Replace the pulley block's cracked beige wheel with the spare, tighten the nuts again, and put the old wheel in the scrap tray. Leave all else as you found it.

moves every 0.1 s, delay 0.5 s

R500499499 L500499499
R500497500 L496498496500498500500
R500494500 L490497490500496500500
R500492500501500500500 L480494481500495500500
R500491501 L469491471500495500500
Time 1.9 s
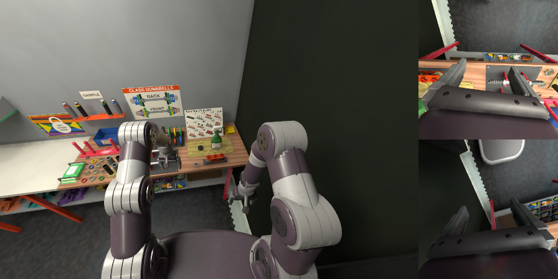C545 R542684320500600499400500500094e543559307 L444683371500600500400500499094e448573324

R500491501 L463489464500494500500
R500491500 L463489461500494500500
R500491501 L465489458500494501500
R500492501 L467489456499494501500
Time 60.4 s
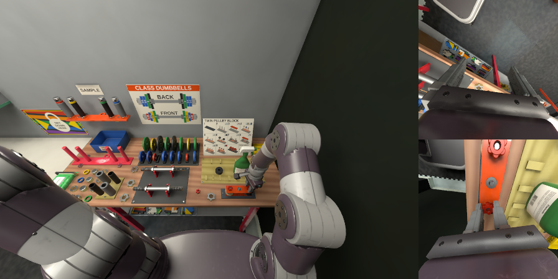C545 R555681337500600500460500592024e552561309 L400663285500600500410500457094e429543270

R500500500500445499500
R501500500500445500500
R501500499500445500500
R500500499501446500500
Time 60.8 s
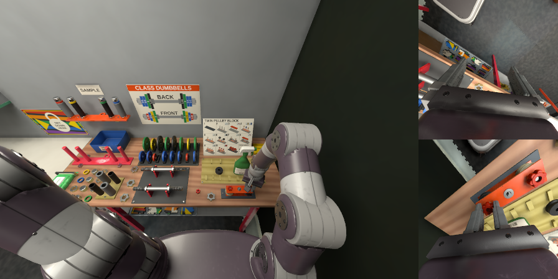C545 R555681337499600500405499532024e553561309 L400663285500600500410500457094e429543270

R500500499501446500500
R500500500500445500500
R500501500500446500500
R500501500500446500500
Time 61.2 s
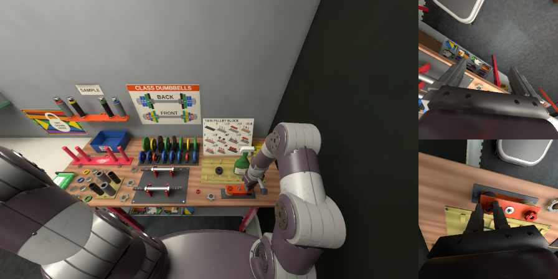C545 R555681338500600499413500450024e552561309 L400663285500600500410500457094e429543270

R501501499500446500500
R501501499500446500500
R500501499500445500500
R500501499500449500500
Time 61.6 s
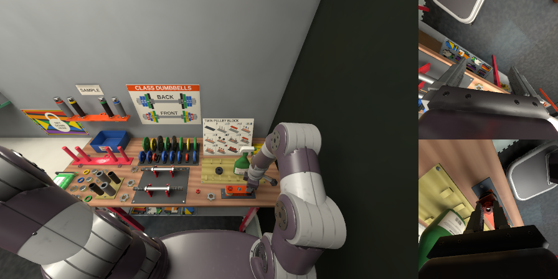C545 R555681338500600500479500402024e552561309 L400663285500600500410500457094e429543270

R501501499500469500500
R501501499500490500500
hold
R501501499500500500500
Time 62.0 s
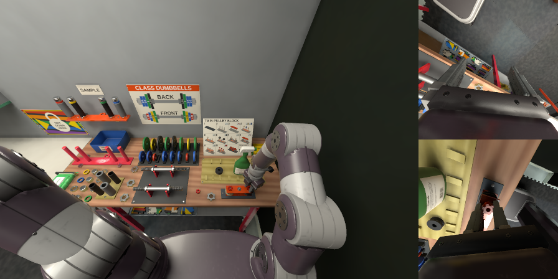C545 R556681338500600500558500419024e553561309 L400663285501600500410500457094e429543270

hold
hold
R500501499500512500511
R500501499500525500500
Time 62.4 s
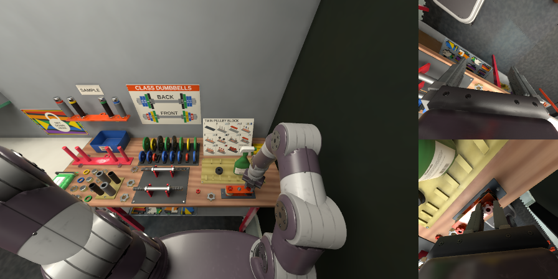C545 R556681338500600500584500446024e553561309 L400663285501600500410500457094e429543270

R501501500500538500500
R501499500500549500500
R500499499500553500500
R500499499500554500500
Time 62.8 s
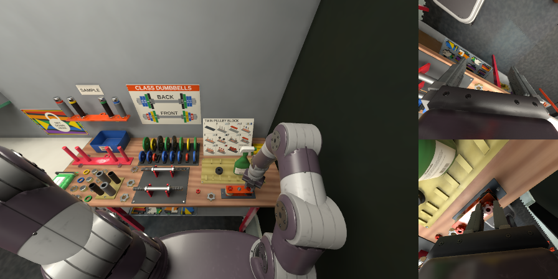C545 R556681337500600500583500445024e553561309 L400663285501600500410500457094e429543270

R501499500500554501500
R501500500500554501500
R500500499500554500500
R500499499500554500500
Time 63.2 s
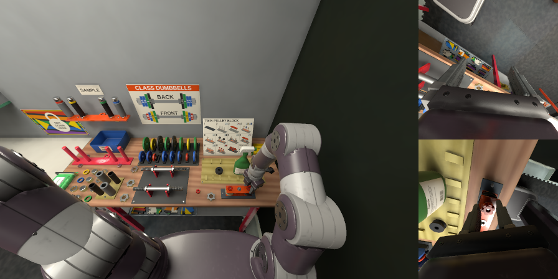C545 R555681337500600500535500406035e552562309 L400663285500600500410500457094e429543270

R500499499500553500500
R500500499500554500500
R500500500500555500500
R501499500500554501500
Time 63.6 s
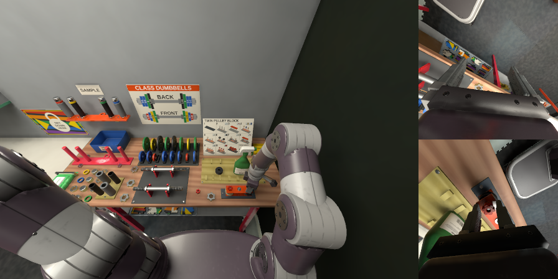C545 R555682337500600500454500411035e553562309 L400663285500600500410500457094e429543270

R501499499500553501500
R500499499500554500500
R500500499500554500500
R500500500500554500500
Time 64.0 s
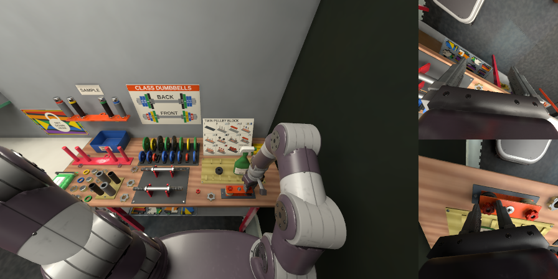C545 R555682337500600500403500474035e552562309 L400663285500600500410500457094e429543270

R501499500500554500500
R501499499501554501500
R500500499501554501500
R500500499500554500500
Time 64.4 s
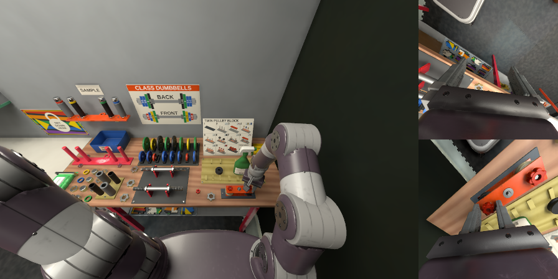C545 R555681337500600500416500554035e552561309 L400663285500600500410500457094e429543270

R500499500500554500500
R500499500500554500500
R501499499500554500500
R501500499500550500500
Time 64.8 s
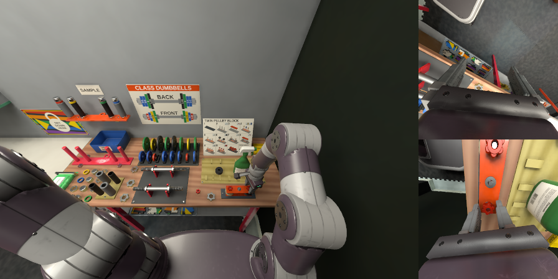C545 R556681337500600500483500599035e553561308 L400663285500600500410500457094e429543270

R500500499500534500500
R500499499500517500500
R500499499501507500500
hold
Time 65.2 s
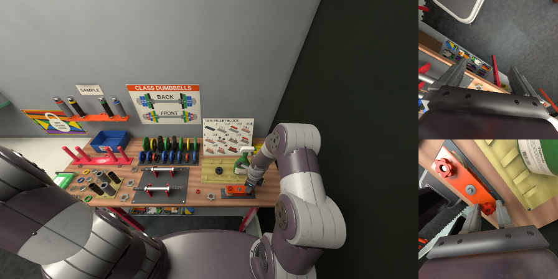C545 R555681337500600500561500579035e552562309 L400663285500600500410500457094e429543270

hold
R501499500
R501499500500499500465
hold
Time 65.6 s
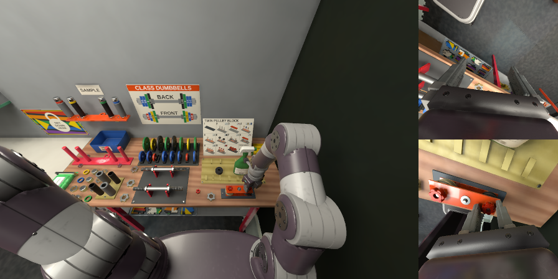C545 R555681337500600500589500545035e552562309 L400663285500600500410500457094e429543270

hold
hold
R500500499500498501500
R500500499500489500500
R500500499500477500500
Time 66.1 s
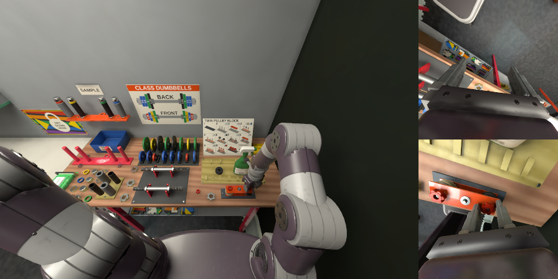C545 R555681337500600500589500545030e552561308 L400663285500600500410500457094e429543270

R500500499499462500500
R500500499499451500500
R500500499500447500500
R501500499500446500500
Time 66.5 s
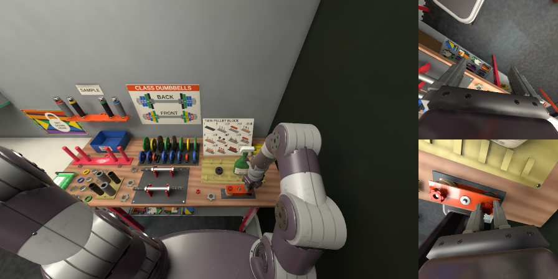C545 R556681337500600500589500546024e552561308 L400663285500600500410500457094e429543270

R501500499499445500500
R501500499499445500500
R501500499500445499500
R501500499500446499500
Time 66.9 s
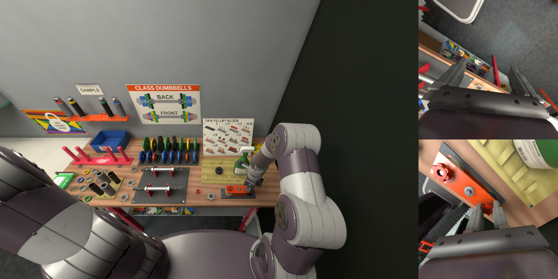C545 R555681337500600500552500585024e552561308 L400663285500600500410500457094e429543270

R501500499500445499500
R501500500500445499500
R501500500500445499500
R501500500500445499500
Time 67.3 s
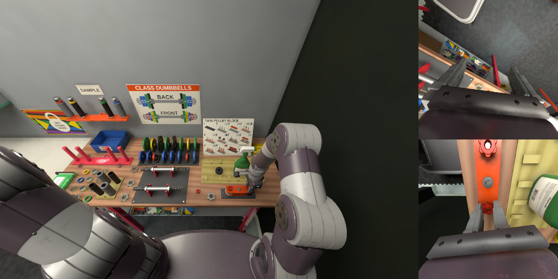C545 R555681337499600500471500596024e553561308 L400663285501600500410500457094e429543270

R501500500500445499500
R501500500500446499500
R501500500501445500500
R501500500501445500500
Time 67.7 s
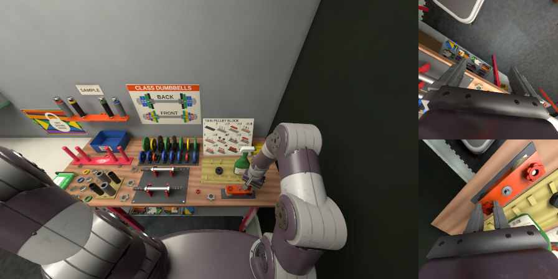C545 R555681337500600500410499543024e553561308 L400663285501600500410500457094e429543270

R501500500501446499500
R501500500501446499500
R501500500501445500500
R501500500501446500500
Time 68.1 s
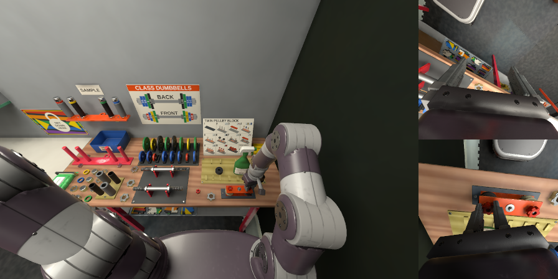C545 R555681337500600499408500462024e553561309 L400663285500600500410500457094e429543270

R500500500501446500500
R500500500501446500500
R500500500501445500500
R500500500500449500500
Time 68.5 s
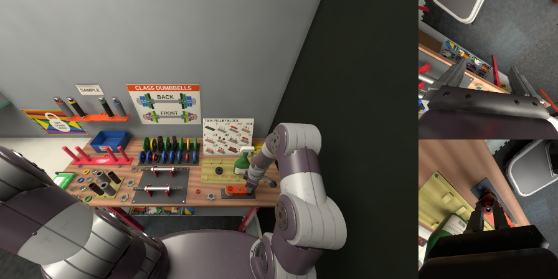C545 R555681337500600499467499406024e553561309 L400663285501600500410500457094e429543270

R500500500500469500500
R500500500501490501500
R500500500501498501500
hold
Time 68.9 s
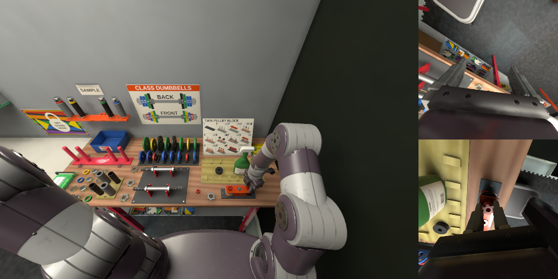C545 R555681337500600500548500412024e552561308 L400663285500600500410500457094e429543270

R500500500500502500511
R500500500500511500500
R500500499501523501500
R500499499501538501500
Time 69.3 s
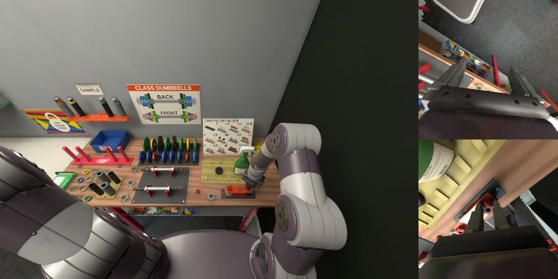C545 R556681337500600500583500445024e552561308 L400663285500600500410500457094e429543270

R501499499500549500500
R501499499500553500500
R500500500500554500500
R500500500500553501500
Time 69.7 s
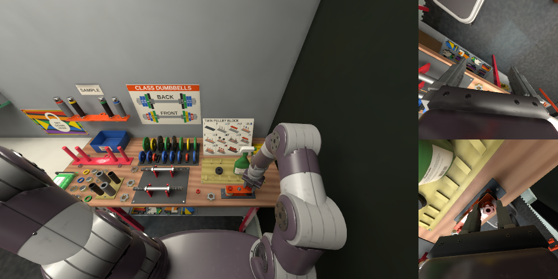C545 R555681338500600499580499439035e552561308 L400663285500600500410500457094e429543270

R500499499500553501500
R501499499500554500500
R500500499500554500500
R500500499500554501500
